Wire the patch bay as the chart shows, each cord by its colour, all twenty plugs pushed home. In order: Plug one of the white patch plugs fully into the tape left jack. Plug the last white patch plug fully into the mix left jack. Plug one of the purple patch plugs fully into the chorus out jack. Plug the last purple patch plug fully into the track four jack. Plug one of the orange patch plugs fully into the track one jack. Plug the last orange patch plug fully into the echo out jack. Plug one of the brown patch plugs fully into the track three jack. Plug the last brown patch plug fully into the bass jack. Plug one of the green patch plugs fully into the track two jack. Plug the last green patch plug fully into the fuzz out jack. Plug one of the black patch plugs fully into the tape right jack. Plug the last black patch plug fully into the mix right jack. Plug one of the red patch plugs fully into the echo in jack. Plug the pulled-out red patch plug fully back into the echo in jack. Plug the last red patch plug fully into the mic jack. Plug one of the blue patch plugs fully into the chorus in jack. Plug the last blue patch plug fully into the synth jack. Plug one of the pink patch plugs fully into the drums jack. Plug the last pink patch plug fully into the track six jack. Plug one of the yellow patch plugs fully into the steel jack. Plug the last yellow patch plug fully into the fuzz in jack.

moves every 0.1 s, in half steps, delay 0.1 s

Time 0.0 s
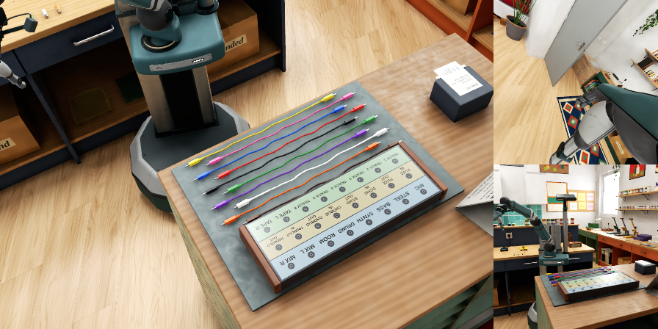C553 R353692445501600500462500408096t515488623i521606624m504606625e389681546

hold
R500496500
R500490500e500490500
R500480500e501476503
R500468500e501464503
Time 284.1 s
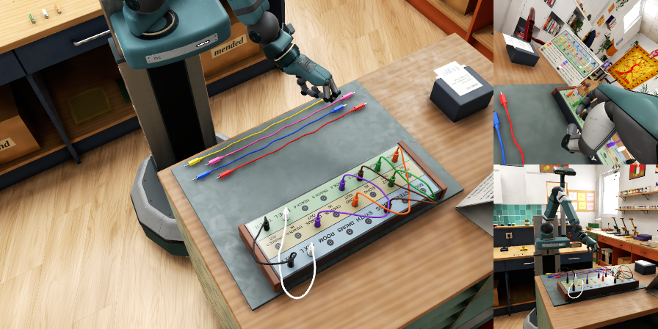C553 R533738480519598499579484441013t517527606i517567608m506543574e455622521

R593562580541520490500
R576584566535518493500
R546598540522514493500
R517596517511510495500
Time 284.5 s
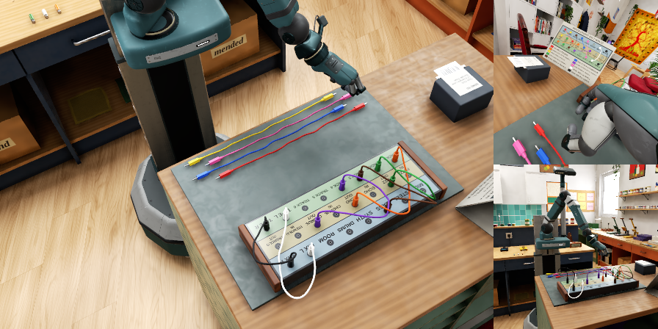C553 R551752495525594522570498428013t517527606i517567608m506543574e471633520

R504578505507506497500
R500556503504504498500
R500528500
R498510499
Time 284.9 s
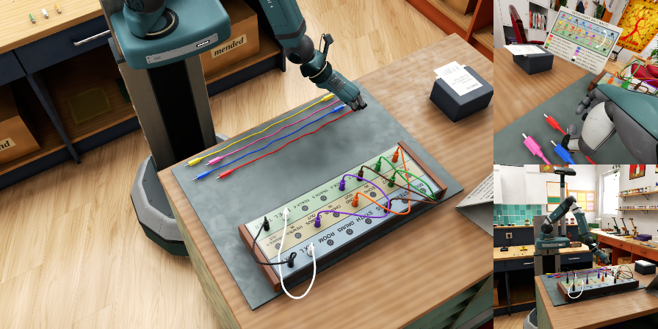C553 R552767497528593525567500426013t517527606i517567608m506543574e479641517

hold
hold
R521520515500496500500
R538538529502492501500
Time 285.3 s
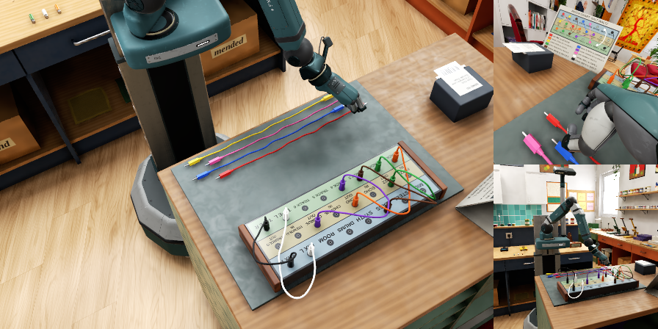C553 R552768497528593525567500426013t517527606i517567608m506543574e480643518

R535546527
R517542514500496500500
R505532506
R502524504
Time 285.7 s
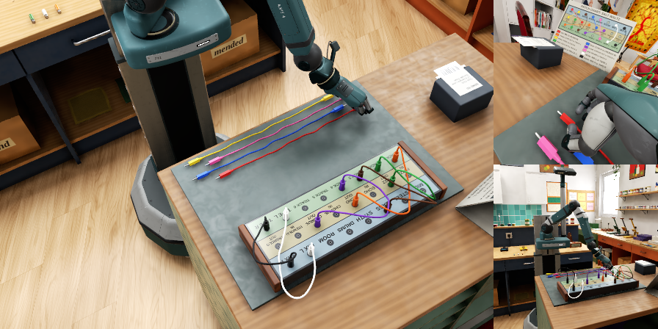C553 R558777501526593526570500429013t517527606i517567608m506543574e486650518

R500514503
R500506500
R498502499
hold
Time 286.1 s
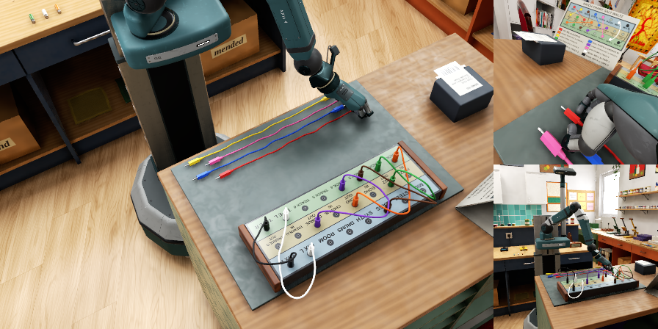C553 R558779502526593526570500429013t518527606i517567608m506543574e487652518

hold
Rt500505500i501495500
hold
hold
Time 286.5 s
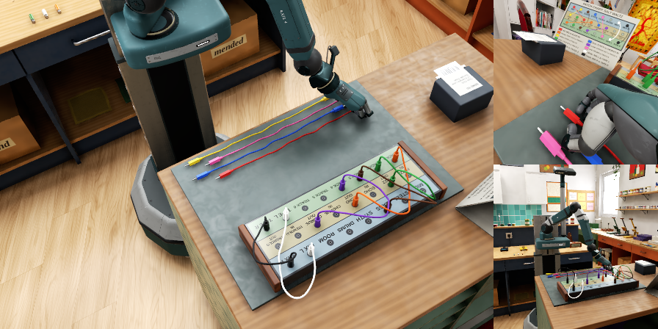C553 R558779502526593526570500429008t518530606i518564608m506543574e487652518

Ri500495500
Ri500495500
Rt499498500
Rt500498500i500499500
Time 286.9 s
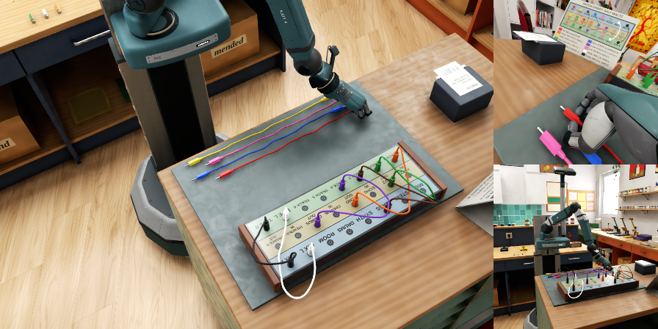C553 R558779502526593526570500429005t518532606i518559608m506543574e487652518

Rt500503498i500497498m500500499
Rt501508497i501494496m500500497
Rt501511496i502491495
Rm500500497
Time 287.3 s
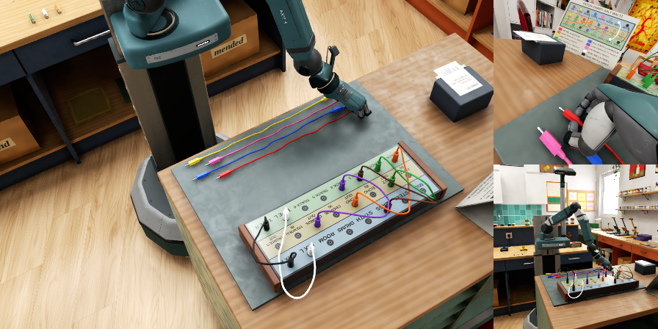C553 R558780502526593526570500429002t518533605i519558606m506543572e487652518

Ri502491496m500500497
R500502500t501507497i501493497m500500497
Rt501506498i501493498m500500497
R502498501t501507497i501492497m500500497
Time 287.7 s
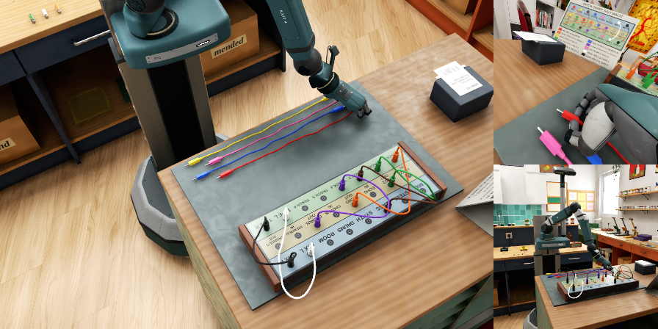C553 R558779502527593526570500429001t518534605i519557607m506543568e487652518

R502494501t501508496i501491496m500500497
R502486501t501509496i501491495m500500497
R500474500t501506497i501494496
R498474499t501503499i501497498m500501498
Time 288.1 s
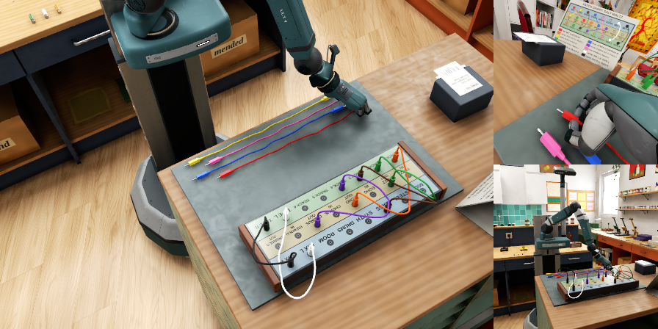C553 R558777502526593526570500429001t518534606i519557608m506544565e486649518

R498484499i500497498
R500496500m500501499
Rt500505498i500495498
hold
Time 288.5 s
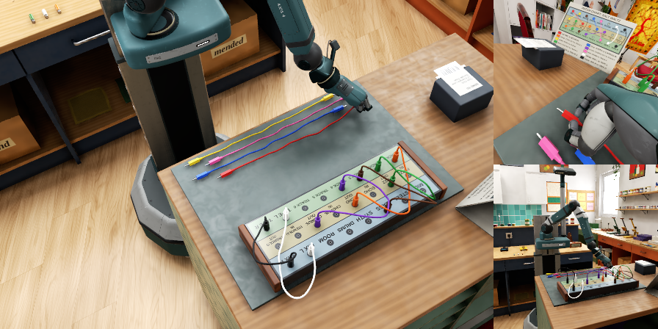C553 R558775502526593526570500429001t518534606i519557608m506545563e485648519

hold
R491470491
R481438479496502499500
R467414460493502500500t501505498i501494497
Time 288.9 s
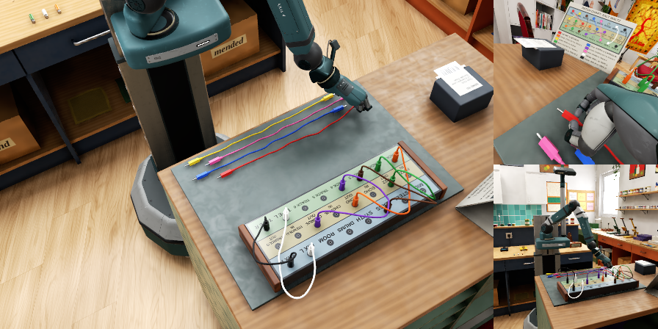C553 R556768499527593525570499428001t518534606i518557608m506545563e481643519

R455408446489502502500i501495497
R444406431482500502500i501494497
R435412422474494502500t501507497i502493496
R434432424459480506500t501508496i502492495
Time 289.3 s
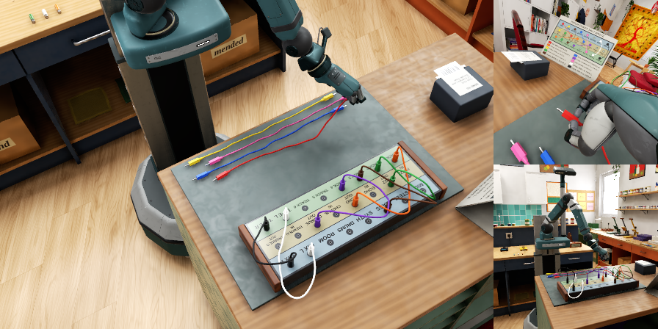C553 R547751488527595516570492429001t518534606i518557608m506545563e465629518

R438454432443466511500t501509496i502491495
R442466437435460515500t501510495i501490494
R442470440432460516500i501489494
R444472441431462518500t501509496i501491495
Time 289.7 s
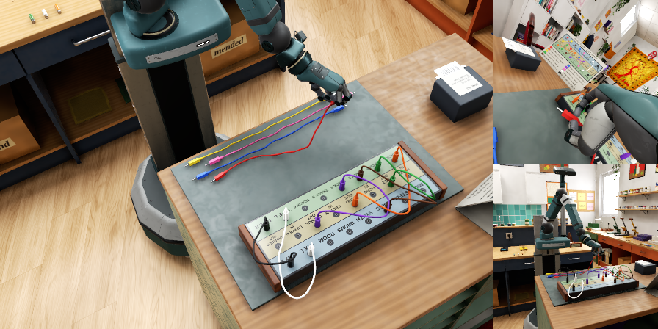C553 R534742473520596482585474455001t518535606i519556608m506545563e456624517

R447476440431466522500t501510495i502490494
R457480433431470525500t501507497i502493496
R473484424433472526500t501504498i501495497
R509492408438478525500t501505498
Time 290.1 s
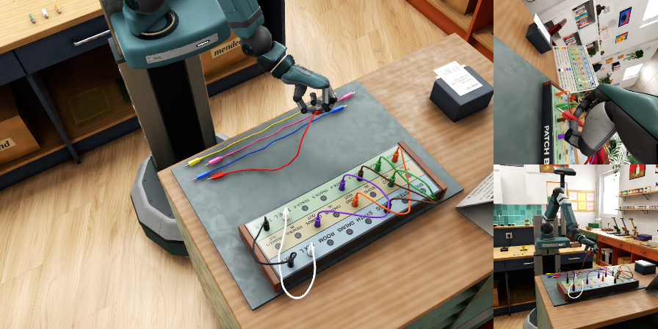C553 R524736458515579441596475491001t518535606i519556608m506545563e453623515

R547500396451482521500t501506497i501493496
R579510395468488514500t500507496
R600518404483494507500t501509496i502492495
R607528411490496503500t501510495i502491494
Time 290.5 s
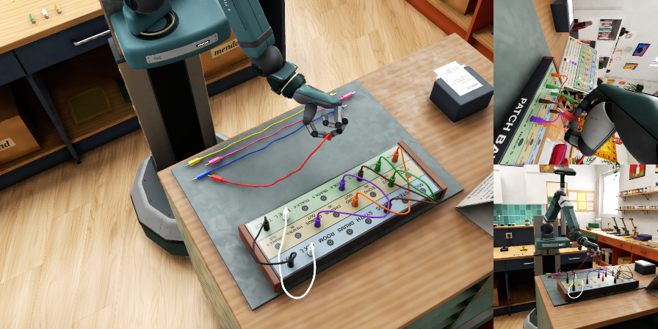C553 R538736434514559420599488508001t518534606i519556608m506545563e463634504

R602540415494498501500t501511495i502489493
R577558429497500500500
R547568447
R523562467t502511494
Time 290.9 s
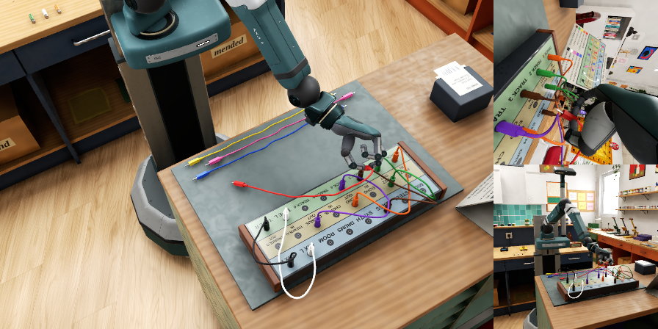C553 R553746420513557419599490509000t517534607i526555608m506545563e474652495

R511550481498502499500
R505530493
Rt501509496i494494497
Rt501506497i493497498
